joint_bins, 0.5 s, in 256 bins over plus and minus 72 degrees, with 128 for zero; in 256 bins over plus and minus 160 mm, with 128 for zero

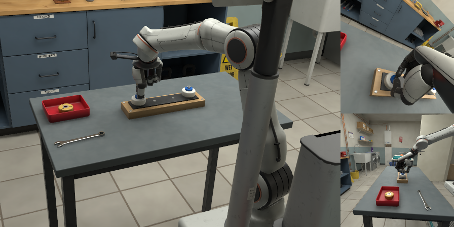R joints -17 13 98 -45 49 42, 684 128 70, 0 0 -100, 95 -32 0, 0, tips 24 52 154, 26 80 157, 9 62 103, -14 57 92, -30 56 83. Torso joints 376. Camera -654 622 791, 79 -37 -49, -39 -92 6

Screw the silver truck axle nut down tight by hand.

123 133 122 113 147 151 0 128 131 127 129 126 127 128 128 126 128 129 126 128 128 126 128
